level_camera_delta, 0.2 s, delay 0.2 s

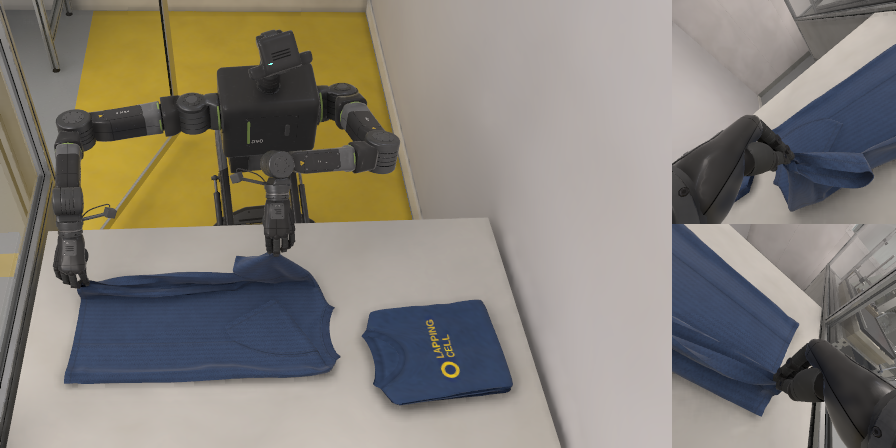R -543 1585 1118, 0 100 1, 9 1 -100, 0, tips 14 45 124, 23 52 126, 4 53 126, -13 47 121, -27 49 109. L -54 1468 1160, 1 100 -9, -9 9 99, 0, tips 13 -49 124, 21 -49 125, 4 -54 127, -13 -47 122, -28 -49 110. Base. Camera 2465, 6 76 65, 100 -8 0

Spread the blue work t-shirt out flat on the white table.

R502508476504500501500t505533482i495480491m501490494r500500500l500500500 L506524431496500499500t507467482i498520491m500513494r500501500l500500500 B500500500
